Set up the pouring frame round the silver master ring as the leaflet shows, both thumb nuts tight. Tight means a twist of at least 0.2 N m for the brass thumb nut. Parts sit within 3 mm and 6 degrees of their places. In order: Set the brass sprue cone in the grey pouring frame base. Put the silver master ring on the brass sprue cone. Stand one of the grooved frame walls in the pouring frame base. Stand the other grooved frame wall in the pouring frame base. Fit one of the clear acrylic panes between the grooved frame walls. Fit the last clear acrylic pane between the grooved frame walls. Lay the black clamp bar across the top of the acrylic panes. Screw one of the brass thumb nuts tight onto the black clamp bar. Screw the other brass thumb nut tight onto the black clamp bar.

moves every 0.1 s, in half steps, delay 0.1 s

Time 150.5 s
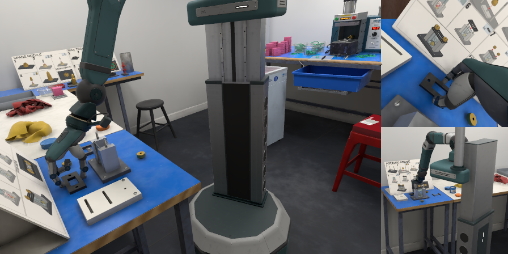C524 R410589384502600498422500437024t515520624i515574626m506544571e463460435

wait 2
Rt500501500i500499500
Rt500499500i500499500
Rt500498500i500502500
Rt500496500i500504500
Rt500495500i500506500m500500501
Ri500504500m500500502
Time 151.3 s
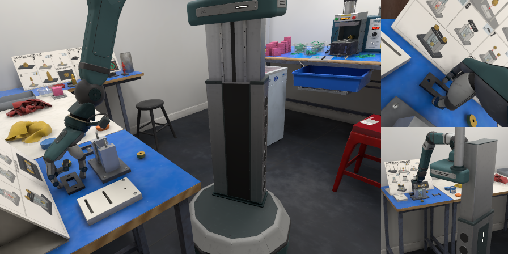C524 R410589384502600498422500437028t515517624i515577626m506544571e463461435

Rt500498500m500500503
hold
R500490500
R500474500
R500452500
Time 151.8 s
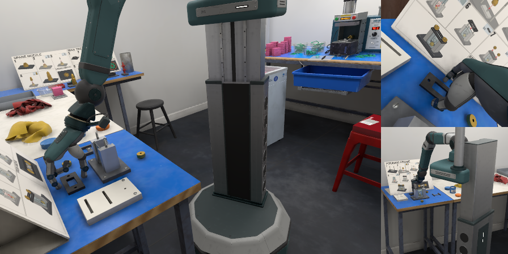C524 R410589384502600498422500437032t515514624i515580626m506544574e463460435

R498430500
R500428500500500500500
R500442500
R500464500500500500500
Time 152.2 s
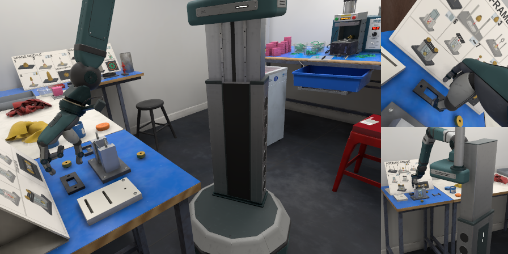C524 R410575384501600498422500437032t515514624i515580626m506544574e463446436

R500484500
hold
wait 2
Rt500499500i500501500
Rt500494501i500508501
